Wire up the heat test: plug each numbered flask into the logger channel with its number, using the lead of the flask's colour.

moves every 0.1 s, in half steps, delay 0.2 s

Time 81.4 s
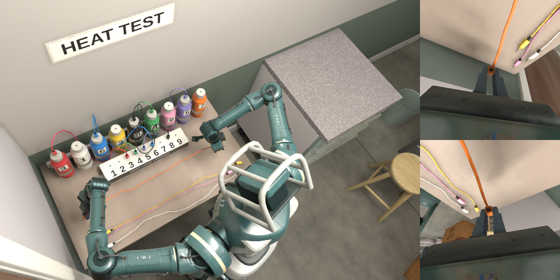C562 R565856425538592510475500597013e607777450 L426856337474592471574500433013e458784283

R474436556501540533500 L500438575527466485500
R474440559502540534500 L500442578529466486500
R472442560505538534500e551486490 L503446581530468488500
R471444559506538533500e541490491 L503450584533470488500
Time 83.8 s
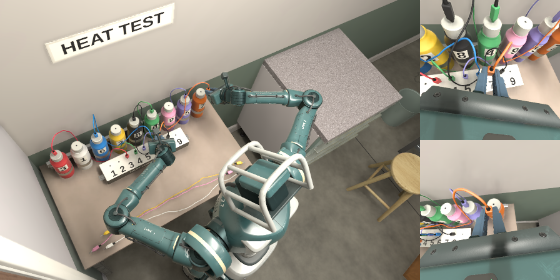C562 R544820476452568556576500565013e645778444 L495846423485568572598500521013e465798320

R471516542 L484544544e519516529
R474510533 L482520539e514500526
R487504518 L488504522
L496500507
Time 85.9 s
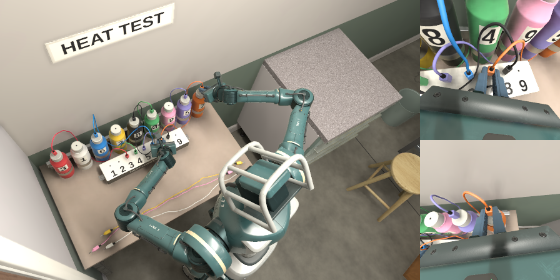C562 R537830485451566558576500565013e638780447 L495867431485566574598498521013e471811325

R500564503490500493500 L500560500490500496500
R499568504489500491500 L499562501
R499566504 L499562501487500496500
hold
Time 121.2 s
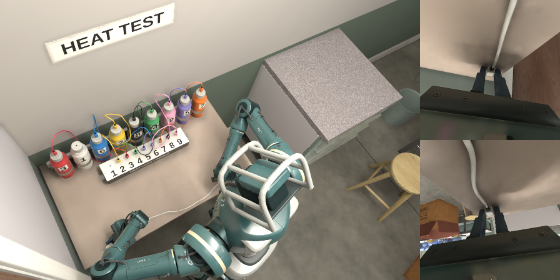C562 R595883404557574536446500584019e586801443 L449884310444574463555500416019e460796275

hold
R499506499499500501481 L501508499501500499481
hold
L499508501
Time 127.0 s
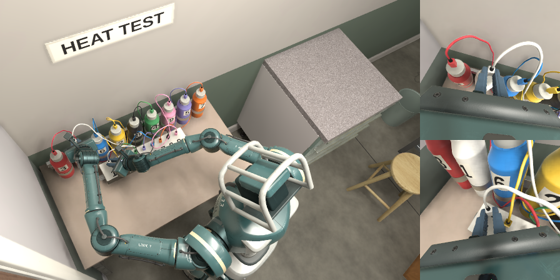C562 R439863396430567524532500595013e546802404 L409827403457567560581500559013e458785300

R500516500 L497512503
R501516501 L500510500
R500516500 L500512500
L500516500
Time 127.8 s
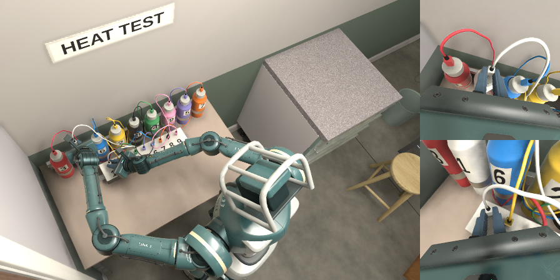C562 R439867396429566524532499595013e546805401 L409831404457566561581498559013e459788301

hold
hold
R499526501499500496500 L499528501496500496500
R499542501 L499546501493500493500
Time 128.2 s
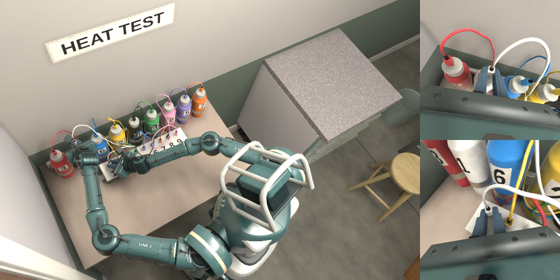C562 R439867396429566524532499595013e546805401 L409831404457566562581498559013e458788301

R499548501497500494500 L499556501493500493500
R499556501497500491500 L499564501490500493500
R497558503 L500566503
R499552501 L499560501
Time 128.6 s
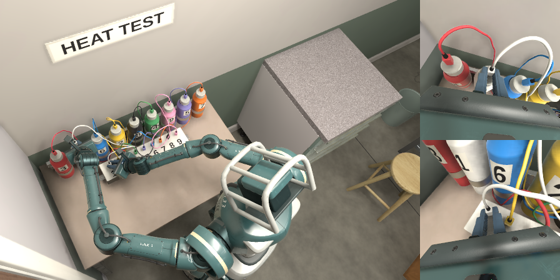C562 R439868396429566525532499595013e545807399 L409833404457566561581498559013e459789302

R499552501494500491500
R497548503 L499556501
R499528501496500493500 L499532501493502493500e500496503
R499508501497500497500e501486516 L500508500497502494500e499488493
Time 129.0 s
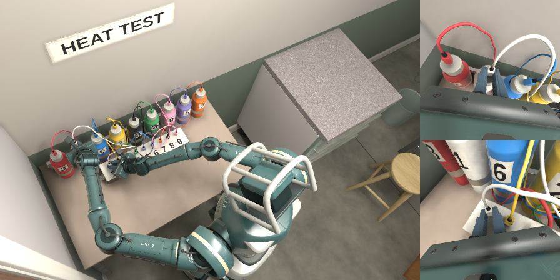C562 R438869396430566525532498595013e545808397 L409834404456566561581499559013e459790302

R499500501497500500500 L500500500500500497500
R499496501 L500496500
hold
R499496501501502501500
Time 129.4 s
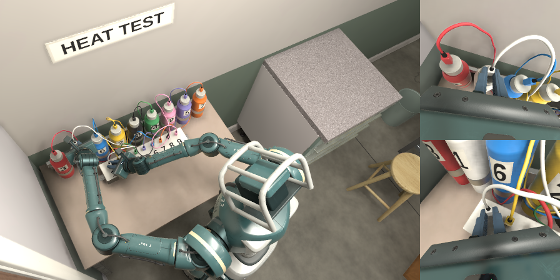C562 R438869396430567524532499595013e545805401 L409834404458567561581497559013e458788301

hold
hold
hold
R500496500501500501510 L500496500501500501510
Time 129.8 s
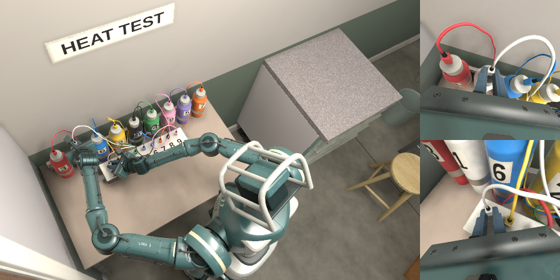C562 R438869396430568524532499595013e545805400 L408834404458567561581497559013e459788301

R500496500501500501506 L500496500501500501506
hold
hold
R500502500
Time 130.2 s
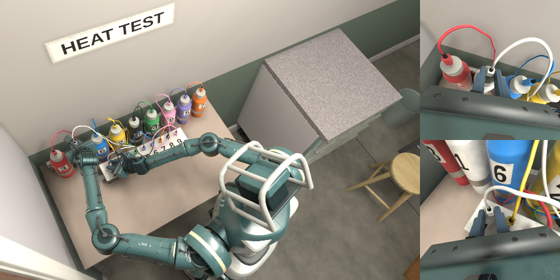C562 R438868396430567525532499595019e545805400 L408833404457567561581497559019e459788301

hold
hold
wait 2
L500502500
hold
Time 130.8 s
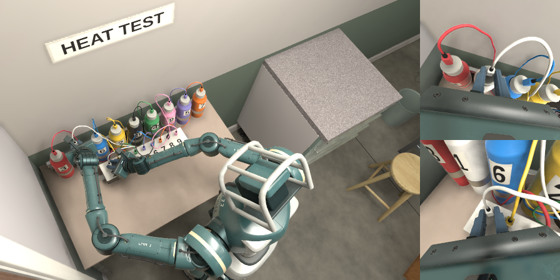C562 R438869396430567525532499595019e545805400 L408833404457567561581498559019e459788301

L500502500
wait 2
R514486495 L512488486499500501500
R533466491497502500500 L523476472496502504500
R555442494497506500500 L542468457496504501500
R572426500497508497500e530438577 L562470449496506499500
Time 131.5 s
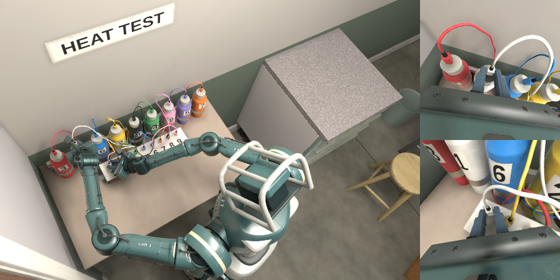C562 R439868396430567525532499595019e546804402 L409833403457567561581498559019e458788299

R585422510499512496500e535434574 L573476449497506497500
R592426520499514496500e545438570 L577486456497506497500e505484445
R596438530499514496500e551446567 L577496467496508499500
R598444539499514496500e558452563 L580502476496508499500
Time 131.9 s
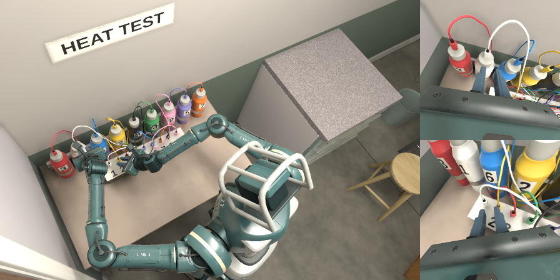C562 R454853396432568528538500593019e552792418 L421826393459568561583500556019e458785286

R601456544497514494500e564462561 L580508482497508497500
R602462551497512494500e574464559 L577508487497508497500e502502487
R602470554499512496500e582468557 L575512494494506497500
R604476558499512496500e590476553 L574514498496506499500
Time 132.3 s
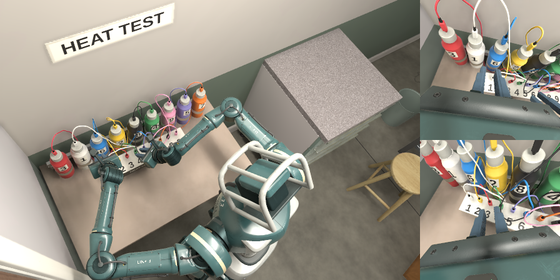C562 R475841403437570533547500588019e565782432 L438826387463570561586500551019e459782279

R602480560499512496500e594476548 L573512504499506499500
R604484561499512496500e601482544 L572514506497506497500
R604490564499510496500e608490537 L569518508497506497500
R601494564499510496500e611494529 L566518511497504497500
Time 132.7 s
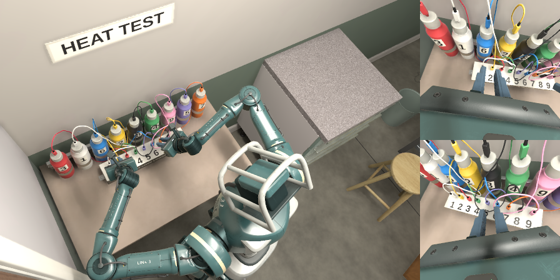C562 R496835415441572537554500584019e583776443 L454828387467572561588500547019e459784279

R588496557497508497500e604494519 L558514511497504500500
R574498548499506499500 L549512511497504500500
R555500536500506497500 L535510508
R539500526 L524508505
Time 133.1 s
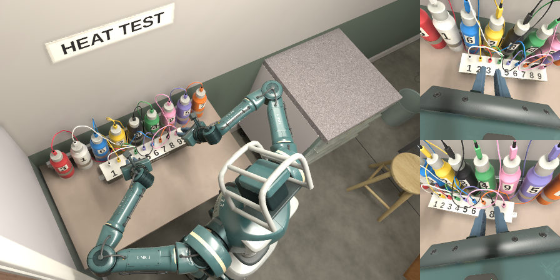C562 R517833428445574540559500581019e606775449 L468832388470574561590500544019e458784285

R522500515 L514504503500502500500
hold
hold
hold
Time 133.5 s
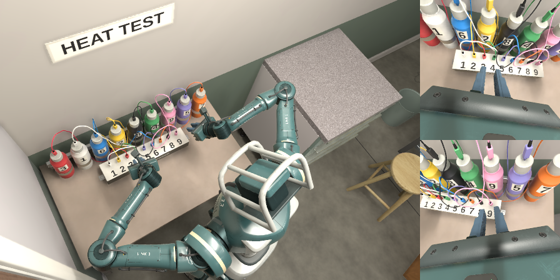C562 R526833434447574541561500579019e618775450 L474833390471574560590500543019e458785289

hold
hold
L499498501
hold
hold
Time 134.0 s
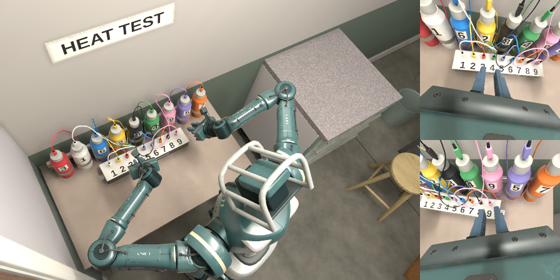C562 R526833434447574541561500579019e618775450 L474833390471574560590500543019e458785289

hold
hold
hold
hold
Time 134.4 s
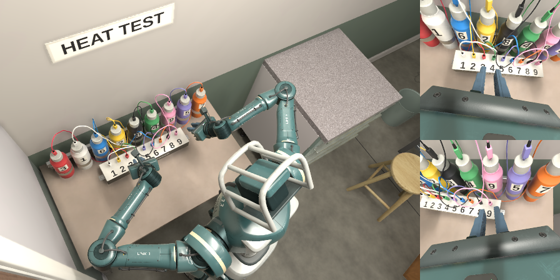C562 R526833434447574541561500579019e617775450 L474833390471574560590500543019e458785289

hold
hold
hold
hold
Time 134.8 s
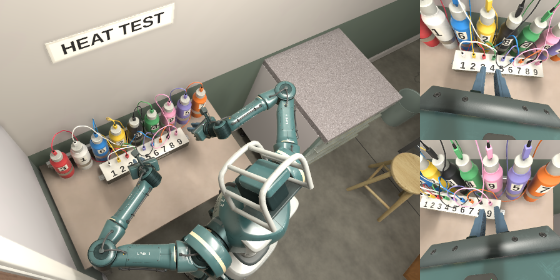C562 R526833434447574541561500579019e617775450 L474833390471574560590500543019e458785289

done
